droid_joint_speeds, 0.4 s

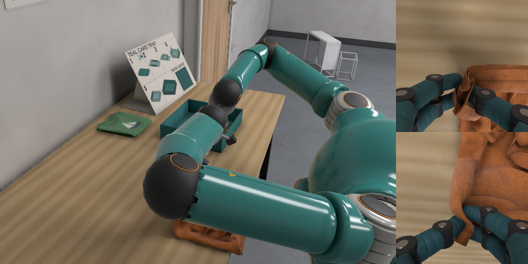R joints 120 66 -80 125 82 -81 -7, 479 -112 959, 37 2 -93, -8 100 -1, 0, tips 0 -4 142, 12 7 145, -12 8 144. L joints 126 53 -84 118 -98 80 0, 480 40 960, 39 -3 -92, -9 -100 -1, 0, tips 0 9 143, 12 -8 145, -12 -8 145. Torso joints 408. Base. Camera 220 749 1548, 24 -84 -48, -96 -29 3

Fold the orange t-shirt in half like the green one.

[0.01, -0.08, -0.05, -0.25, 0.00, 0.06, -0.17, 1.00, 0.000, 0.000, 0.000, 0.000, 0.000, 0.000, 0.000, 0.000, 0.000, -0.01, 0.00, -0.06, -0.21, 0.01, -0.09, -0.20, 1.00, 0.000, 0.000, 0.000, 0.000, 0.000, 0.000, 0.000, 0.000, 0.000, 0.002, -0.066, -0.009, 0.000]
